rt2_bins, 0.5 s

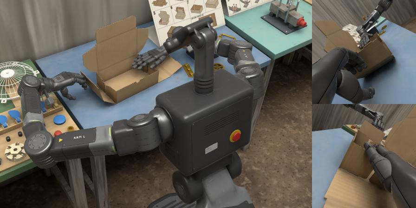R 542 -122 7, -16 48 -86, -1 87 49, 29, tips 55 104 74, 27 143 97, 4 154 102, -18 145 98, -40 123 85. L 523 245 82, 5 -50 -86, -8 86 -50, 46, tips 15 -17 124, 21 -77 126, 4 -78 125, -12 -77 122, -28 -80 110. Base. Camera -655 684 1211, 59 -41 -69, -55 -84 3

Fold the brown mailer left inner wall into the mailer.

0 128 128 128 128 128 128 176 126 128 129 128 128 128 128 128 128 128 128 128 128 129 128 130 95 138 114 127 128 134 128 128 128 128 128 128 128 128 128 128 128 128 128 128 128 128 128 128
